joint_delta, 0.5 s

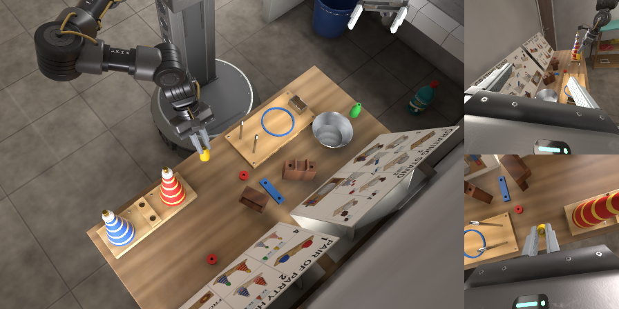R joints 109 53 -117 123 -62 -24 -26, 543 -336 144, 50 1 -87, 2 -100 0, 15. L joints 45 47 -15 112 -56 11 -132, 573 202 337, 44 -89 -14, -83 -34 -43, 110. Torso joints 708. Camera 1007 -595 1190, -34 27 -90, 57 82 3

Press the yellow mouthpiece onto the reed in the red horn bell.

R643614524461416654375485 L499500500500500500500500
